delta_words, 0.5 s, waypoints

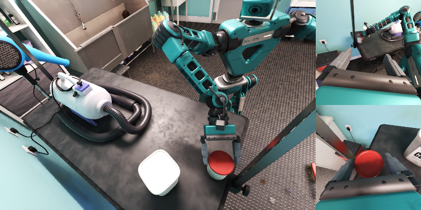R 141 533 175, -4 62 -79, -100 0 5, 94. L 572 293 505, -84 33 -43, -45 4 89, 94. Camera 637, -12 76 64, 99 15 0

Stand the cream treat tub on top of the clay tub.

R down 5 near 1 close 40 L right 0
